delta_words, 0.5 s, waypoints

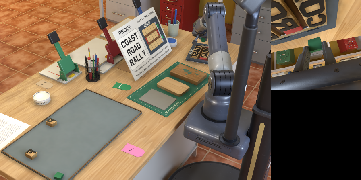R 427 1111 2174, 24 71 67, -94 0 34, 29. Base. Camera 1189, 0 57 82, 100 0 0

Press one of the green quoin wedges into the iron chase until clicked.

R down 1 away 3 tipaway 0 close 9
